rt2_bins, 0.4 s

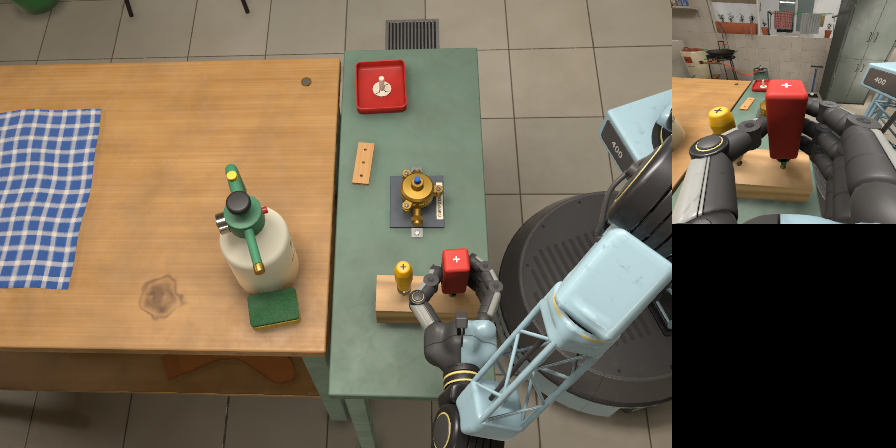R 549 78 178, -32 -92 -21, -94 33 -1, 36, tips 0 -30 174, 30 29 178, 0 30 179, -30 30 179. Camera 786 477 1315, -6 -44 -89, -95 31 -9

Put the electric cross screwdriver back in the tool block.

0 128 128 122 128 128 128 221 128 126 129 128 129 129 128 130 128 128 130 129
